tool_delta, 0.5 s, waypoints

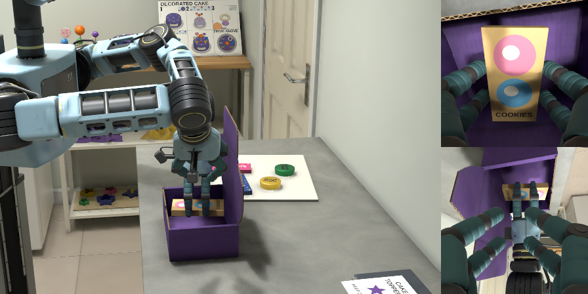R -36 454 1135, 6 77 64, -100 3 7, 20, tips 19 -18 131, 19 18 131, -19 18 131, -19 -18 131. L -50 598 1282, 0 100 0, 0 0 100, 52, tips 19 34 131, 19 -34 131, -19 -34 131, -19 34 131. Base. Camera 679, 0 34 94, 100 0 0

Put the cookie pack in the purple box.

R500500500500500500500t500500500i500500499m500500499r500500499 L499500561500500500485t500497500i500504499m500504499r500496499 B500500500
